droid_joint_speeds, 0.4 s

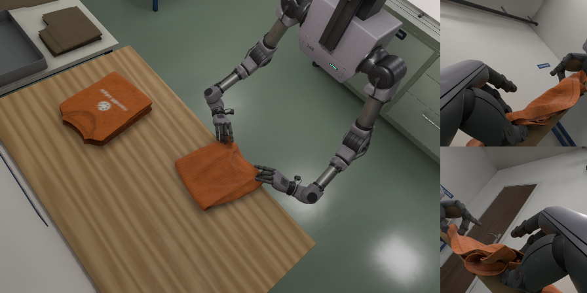R joints -4 12 68 121 -71 -120, 388 -105 20, 44 75 -50, 25 43 87, 30, tips 15 31 125, 26 102 126, 5 51 127, -11 47 121, -29 51 110. L joints -3 14 66 123 -72 -120, 390 121 20, 44 -75 -50, -24 43 -87, 29, tips 15 -29 124, 25 -100 126, 5 -47 125, -11 -47 121, -39 -99 105. Torso joints 554. Base. Camera 1163 404 1362, -45 -31 -84, -74 65 16

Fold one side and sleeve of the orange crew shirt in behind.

[0.00, 0.00, 0.00, 0.00, 0.00, 0.00, 0.85, 0.002, 0.010, -0.002, -0.001, -0.010, 0.003, 0.000, -0.006, -0.001, -0.004, 0.057, 0.001, -0.009, 0.053, 0.000, 0.00, 0.00, 0.00, 0.00, 0.00, 0.00, 0.74, 0.000, -0.010, 0.000, 0.000, 0.000, 0.000, 0.000, 0.000, 0.000, 0.000, 0.000, 0.000, 0.000, 0.000, 0.000, 0.000, 0.000, 0.000, 0.000]
